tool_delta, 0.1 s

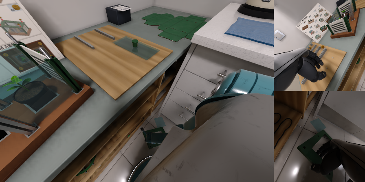R 99 916 127, -39 90 -18, 81 43 39, 31, tips 17 23 124, 24 69 125, 7 68 125. L -431 110 -297, -1 100 0, 50 0 -87, 20, tips 15 -30 124, 24 -65 125, 7 -65 125. Base. Head -47 54. Camera 1052, 0 81 59, 100 0 0

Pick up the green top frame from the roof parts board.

R501498498498500497485t496534488i498482494m499483492 L500500500500500500501t500500500i500500500m500500500 B500500500 E500500
